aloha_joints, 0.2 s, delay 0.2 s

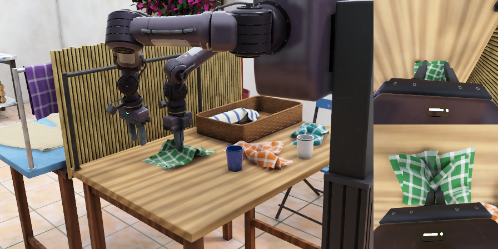R joints 88 3 -124 62 -59 13 -22, 544 -37 46, 0 0 -100, -8 -100 0, 3. L joints 94 28 -115 77 -58 10 44, 576 135 117, 7 -15 -99, 99 -14 9, 42. Torso joints 793. Camera -448 1068 583, 62 -72 -29, -77 -64 -5
[1.634, 0.484, -2.009, 1.346, -1.016, 0.179, 0.760, 0.38, 1.532, 0.052, -2.157, 1.090, -1.024, 0.222, -0.383, 0.03, 0.793]

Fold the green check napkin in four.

[1.633, 0.483, -2.009, 1.345, -1.016, 0.179, 0.760, 0.38, 1.605, 0.088, -2.115, 1.168, -1.081, 0.233, -0.358, 0.05, 0.793]
